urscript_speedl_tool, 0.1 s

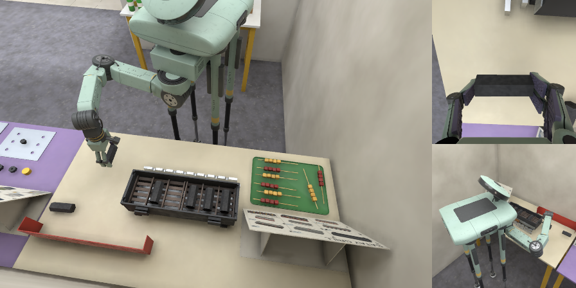R -460 880 526, -1 100 0, -8 0 -100, 89. Base. Camera 985, 2 83 56, 100 -2 0

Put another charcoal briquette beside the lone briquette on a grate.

speedl(in_tool([0.191, 0.157, -0.096, -0.02, 0.00, 0.04]), a=5)
rq_move(86)
set_base([0.000, 0.000, 0.00])
